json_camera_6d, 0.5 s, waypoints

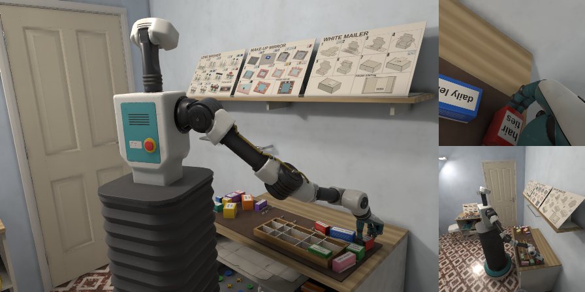R 580 368 1227, 6 98 21, 83 -16 53, 53, tips 15 12 125, 24 80 125, 6 80 125, -10 41 65, -21 39 58. Base. Camera 699, -6 -98 -21
{"arm": {"position": [0.580, 0.368, 1.227], "rotation": [-0.551, -0.145, 0.822, 0.833, -0.162, 0.529], "gripper": 0.053, "thumb": [0.015, 0.012, 0.125], "index": [0.024, 0.080, 0.125], "middle": [0.006, 0.080, 0.125], "ring": [-0.010, 0.041, 0.065], "little": [-0.021, 0.039, 0.058]}, "base": [0.000, 0.000, 0.000]}

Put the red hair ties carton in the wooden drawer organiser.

{"arm": {"position": [0.505, 0.316, 1.248], "rotation": [-0.572, -0.111, 0.812, 0.815, -0.184, 0.549], "gripper": 0.038, "thumb": [0.015, 0.018, 0.124], "index": [0.024, 0.076, 0.125], "middle": [0.006, 0.075, 0.124], "ring": [-0.010, 0.040, 0.059], "little": [-0.021, 0.039, 0.055]}, "base": [0.000, 0.000, 0.000]}
